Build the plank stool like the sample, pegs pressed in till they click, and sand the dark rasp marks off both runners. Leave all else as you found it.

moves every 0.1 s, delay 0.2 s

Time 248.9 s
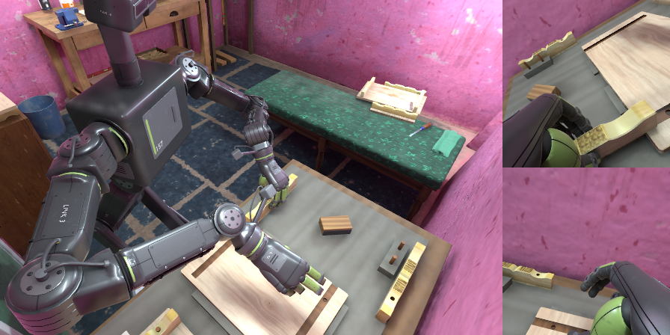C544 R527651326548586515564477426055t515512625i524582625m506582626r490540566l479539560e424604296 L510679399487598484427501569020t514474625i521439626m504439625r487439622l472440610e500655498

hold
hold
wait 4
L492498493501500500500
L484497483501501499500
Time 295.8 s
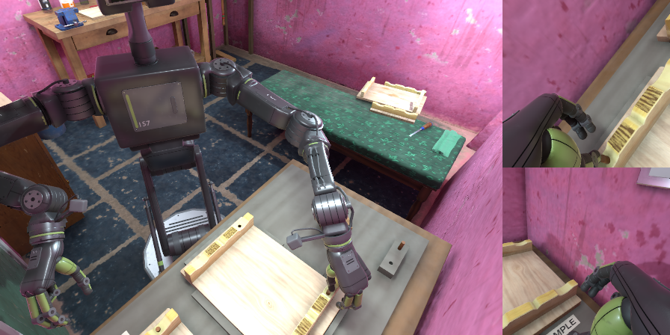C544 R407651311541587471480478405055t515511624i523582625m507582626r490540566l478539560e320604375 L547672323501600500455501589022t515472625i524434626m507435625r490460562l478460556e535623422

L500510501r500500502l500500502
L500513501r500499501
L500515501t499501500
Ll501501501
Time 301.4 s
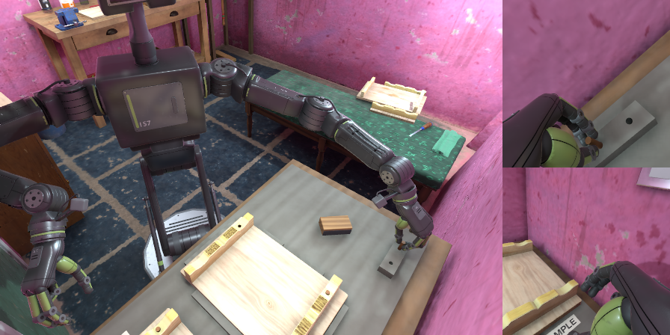C544 R407651311541587471480478405055t515511624i523582625m507582626r490540566l478539560e320604375 L605680363500600500435500576004t515464625i524444626m507447626r490460566l479461560e548623445

Lt501493498
Lr500500497l501500497
L499497501i499504499r500500497l501499497
L499492501
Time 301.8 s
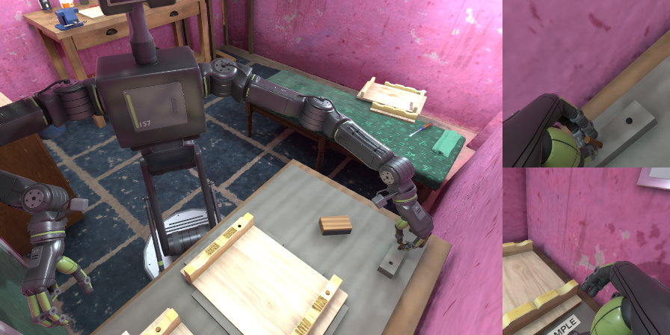C544 R407651311541587471480478405055t515511624i523582625m507582626r490540566l478539560e320604375 L605680363500600500435500576002t514463624i524444625m506448624r490460563l479461557e548623445

L499485501r500500497l500500498
L499482501t502495499i499505498l500500498
L496482501
L486485503500501500500r500499499l500499499
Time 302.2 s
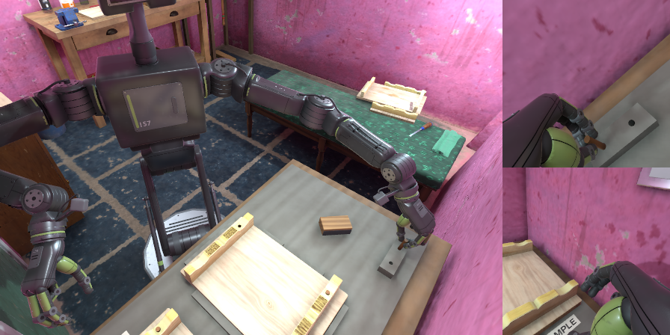C544 R407651311541587471480478405055t515511624i523582625m507582626r490540566l478539560e320604375 L606676363500600500435500576001t514462624i524444626m506448624r490460560l479460554e548622445

L473487504500502500500
L459491506501503500500e508494527
L449493507501503500500r499499499l500499499
L444493507500503500500
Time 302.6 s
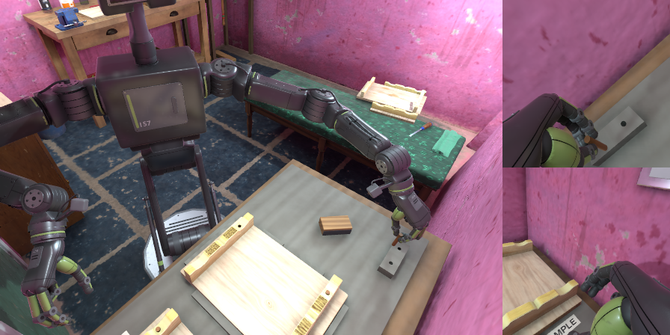C544 R407651311541587471480478405055t515511624i523582625m507582626r490540566l478539560e320604375 L595671364500600500437500578001t515462624i524444625m506448624r490459558l479460553e551620455

L443494506500503500500
L443494506500503500500
L443495507501504500500
L443494507501504501500
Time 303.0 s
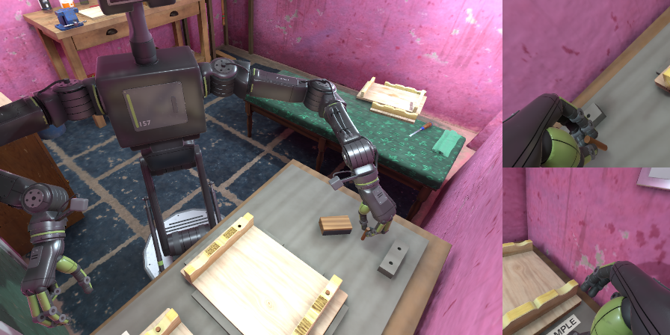C544 R407651311541586471480478405055t515511624i523582625m507582626r490540566l478539560e320604375 L574669367501600499440501580001t515462624i524444625m506448624r490458558l478459552e553618463

L443494506500503501500
L443494506500503500500e500499497
L444494506500504500500e500499494
L444494506501504500500e499502488
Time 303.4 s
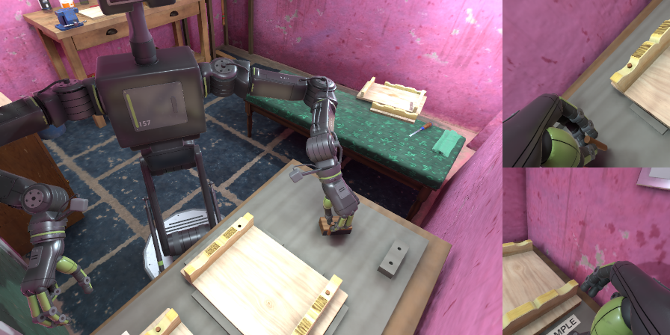C544 R407651311541587471480478405055t515511624i523582625m507582626r490540566l478539560e320604375 L547666371500600499444501583001t515462624i524444625m506448624r490458558l478459552e553618467

L444495507501504500500e498505484
L443495507500503500500e497506480
L443495507500503501500e496507476
L444494506501504501500e494507470
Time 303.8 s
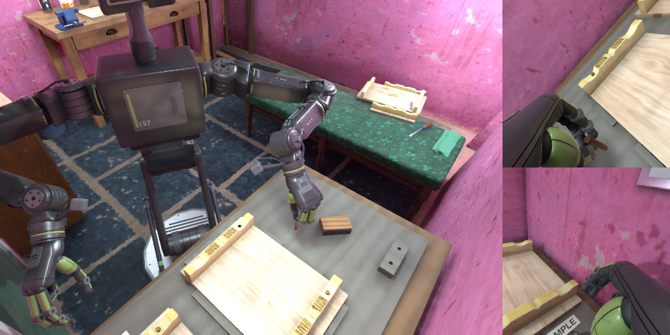C544 R407651311541587471480478405055t515511624i523582625m507582626r490540566l478539560e321604375 L523664374501600499449501586001t515462624i524444625m506448624r490458558l478459552e552619461

L445495507501504500500e491508465
L447496506500503500500e488507462
L452498505500503500500e486508463
L466504504
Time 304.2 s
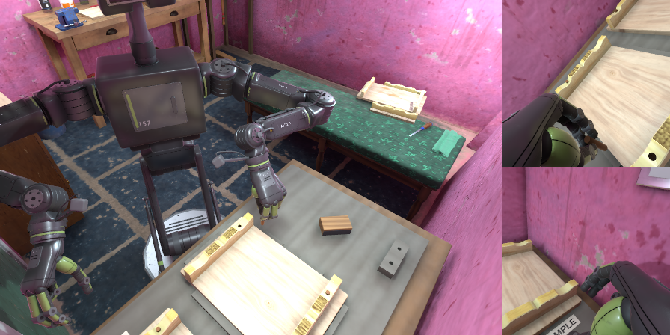C544 R407651311541587471480478405055t515511624i523582625m507582626r490540566l478539560e321604375 L502662376500600500453500588001t515462624i524444625m506448624r490458558l478459552e550622451

L480510503
L492508503t503495499i498506498r500499500
L498502502
hold
